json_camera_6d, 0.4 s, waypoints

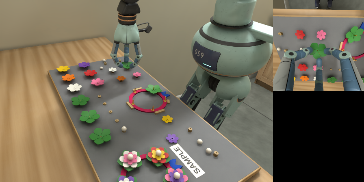R -38 -105 771, -5 81 58, 2 58 -81, 33, tips 0 -27 147, 20 14 146, -18 13 146. Base. Camera 437, 5 -83 -56
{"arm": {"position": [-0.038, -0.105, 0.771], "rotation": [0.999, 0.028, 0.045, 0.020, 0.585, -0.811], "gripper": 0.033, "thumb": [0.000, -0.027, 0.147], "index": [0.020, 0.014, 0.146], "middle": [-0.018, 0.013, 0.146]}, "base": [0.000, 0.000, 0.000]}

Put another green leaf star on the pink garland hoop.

{"arm": {"position": [-0.026, -0.058, 0.703], "rotation": [0.993, 0.105, -0.052, -0.102, 0.557, -0.824], "gripper": 0.018, "thumb": [0.000, -0.019, 0.144], "index": [0.014, 0.008, 0.143], "middle": [-0.014, 0.008, 0.143]}, "base": [0.000, 0.000, 0.000]}
